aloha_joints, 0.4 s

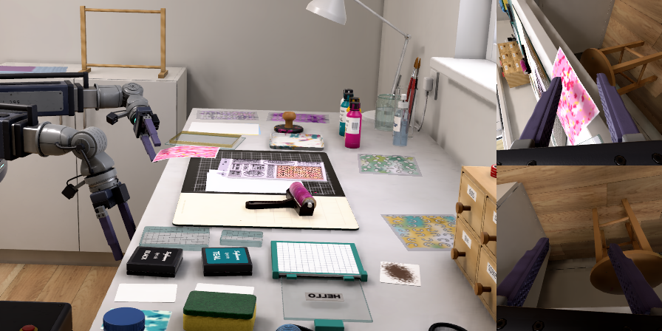R joints 14 3 17 0 -70 0, 537 -291 646, 33 -8 -94, 24 97 0, 78. L joints 21 6 23 62 -86 2, 542 134 758, 38 -79 -47, -21 42 -88, 45. Torso joints 380. Camera 803 -1796 1238, -1 97 -26, 100 1 3
[0.366, 0.006, 0.023, 1.080, -1.495, 0.043, 0.56, 0.245, 0.003, 0.017, 0.002, -1.220, -0.001, 0.97, 0.380]

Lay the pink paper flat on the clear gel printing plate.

[0.316, 0.011, 0.028, 1.113, -1.450, 0.060, 0.20, 0.245, 0.003, 0.018, 0.002, -1.220, -0.001, 0.97, 0.380]
